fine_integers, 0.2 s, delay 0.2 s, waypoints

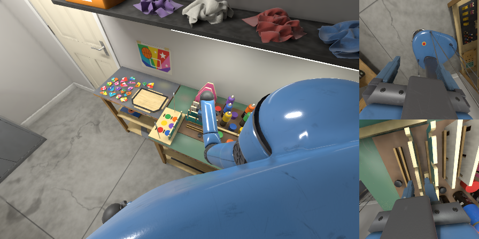R 459 -402 960, 0 0 -100, 61 -79 0, 29. L 172 220 885, 0 0 -100, 5 -100 0, 94. Base. Head -28 58. Camera 91 -32 1741, 47 -25 -85, -47 -88 0
45932,-40231,96040,-29714,-10172,11,2906,17159,22040,88460,-31402,-770,25,9400,0,0,0,-4872,10115

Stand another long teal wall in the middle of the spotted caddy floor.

45889,-39968,93021,-29757,-10137,-13,2906,17163,22024,88463,-31400,-770,25,9400,-16,14,-1,-4886,10113
